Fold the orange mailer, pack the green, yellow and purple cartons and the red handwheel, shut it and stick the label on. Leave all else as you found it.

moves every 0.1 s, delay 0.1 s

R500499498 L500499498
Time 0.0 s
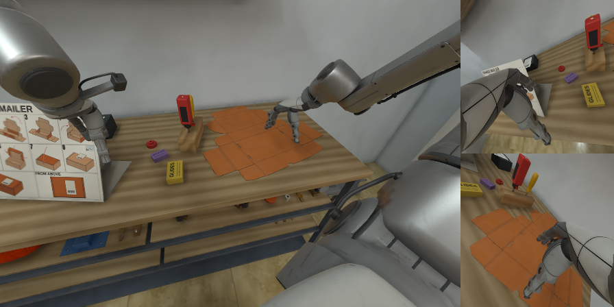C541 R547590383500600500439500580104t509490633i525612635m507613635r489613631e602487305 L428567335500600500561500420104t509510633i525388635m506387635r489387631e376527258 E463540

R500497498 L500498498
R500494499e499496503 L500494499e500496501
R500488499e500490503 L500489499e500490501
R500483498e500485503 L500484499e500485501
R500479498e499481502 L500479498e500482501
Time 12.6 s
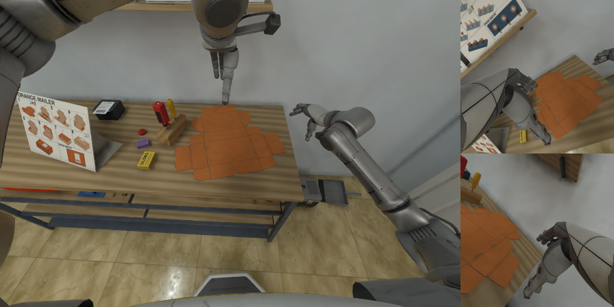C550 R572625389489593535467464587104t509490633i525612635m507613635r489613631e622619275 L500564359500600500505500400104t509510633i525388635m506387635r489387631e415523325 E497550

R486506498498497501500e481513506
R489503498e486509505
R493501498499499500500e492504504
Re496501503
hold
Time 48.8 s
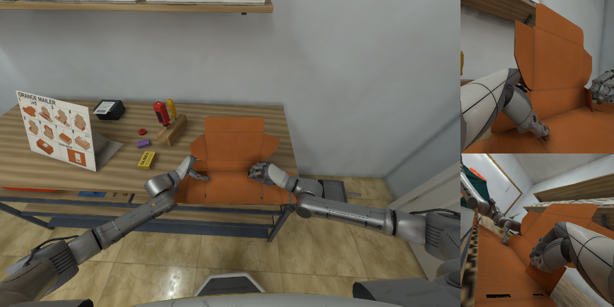C550 R529661353435564540445423533000t518545634i525555635m506554634r489555631e635606273 L478666368580555523486555418097t510499635i525385634m507387635r489387631e391629265 E497550

R526473469501495497500t500503499 Li500502501
R523481462501492494500t500503499
R520488456501490493500t500503499 Li500502500
R518492453501489492500t500503499
R517494452501489492500t500503499e517457494
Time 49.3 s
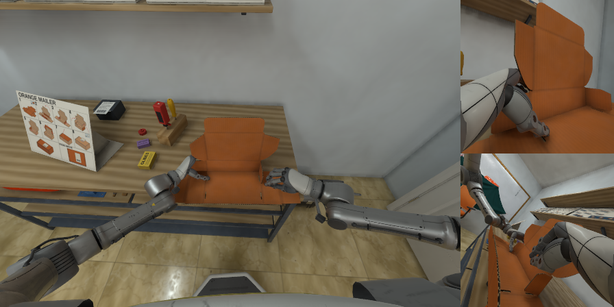C550 R542651333437570534434429524000t518545634i525555635m506554634r489555631e648585265 L478666368580555523486555418094t510499635i524390636m507387635r489387631e391629266 E497550

R515501453501490493500t500503499e513465493 Li501497499
R513512456500492494500t500503499e508479492 Li501496499
R509527462500494496500t500503499e502499494 Li501495498
R505539472t500503499 Li501495498
R502541489t500503499
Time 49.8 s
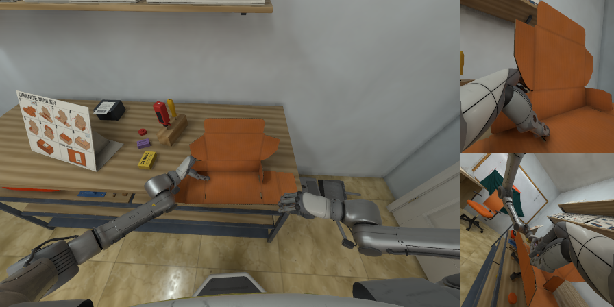C550 R549655312441576528424436514000t518545634i525555635m506554634r489555631e652577261 L478666369580555523486555418094t510499635i525389635m507387635r489387631e391629266 E497550

R502536506t500503499
R502524511t500503499 Li500495498
Rt500503499
R500501501t500503499
Rt500503499 Li501495498
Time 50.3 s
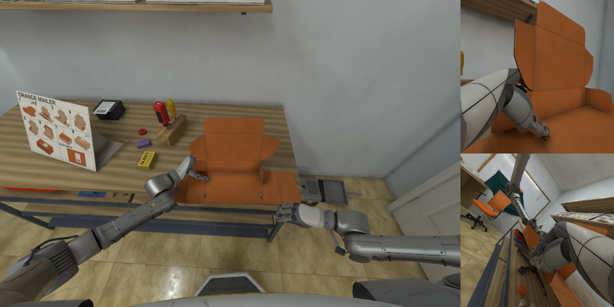C550 R550671312440576526424436513000t518545634i525555635m506554634r489555631e648586264 L478666368580555523486555418095t510499635i525389635m507387635r489387631e391629265 E497550

Rt500503499 Li501495498
Rt500503499 Li501495498
Rt500503499
Rt500503499
Rt500503499
Rt500503499
Rt500503499
Rt500503499 Li500495498
Rt500503499
Rt500503499
Rt500503499
Rt500503499 Li501497499
Rt500503499
Rt500503499
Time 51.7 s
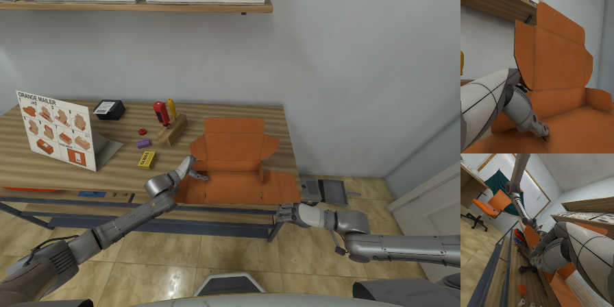C550 R550671312441576527424436514000t518545634i525555635m506554634r489555631e648586264 L478666368580555523486555418096t510499635i525385634m507387635r489387631e391629266 E497550

Rt500503499 Li500500499
Rt500503499 Li500501500
R502498511t500503499 Li500501500
R505495524t500503499 Li500499499
R505493531t500503499
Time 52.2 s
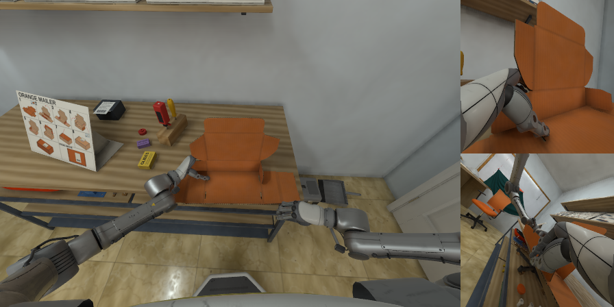C550 R550670315441576527424436514000t518545634i525555635m506554634r489555631e648586265 L478666369580555523486555418095t510499635i525389635m507387635r489387631e391629266 E497550

R502492532t500503499
R494491531t500503499 Li500496498
R486491529t500503499 Li501495498
R478492524t500503499e490505519 Li501494497
R474492520t500503499
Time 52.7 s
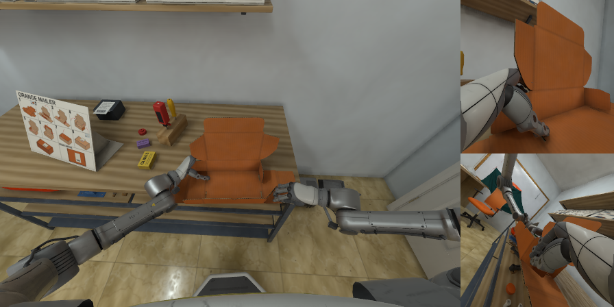C550 R546666333441576526424436514000t518545634i525555635m506554634r489554631e644586277 L478666368580555523487555418094t510499635i525389635m507387635r489387631e391629265 E497550

R470492513t500503499 Li501493497
R468492505t500503499
R468495495 Li501493497
R469499488t500504499
R472504482t500504499
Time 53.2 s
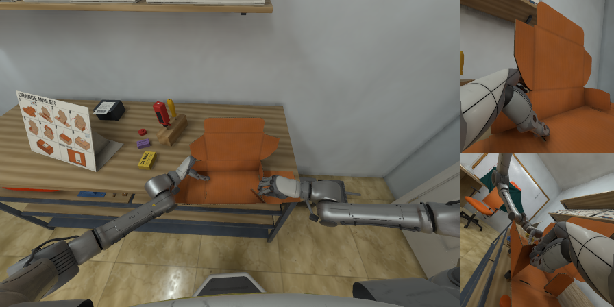C550 R532663335441576526424436514000t517544634i525554635m506554634r489555631e640592279 L478666368580555523487555418096t510498635i525386634m507387635r489387631e391629265 E497550

R476508479t500504499
R485507484
Rt501503499
hold
R501500500
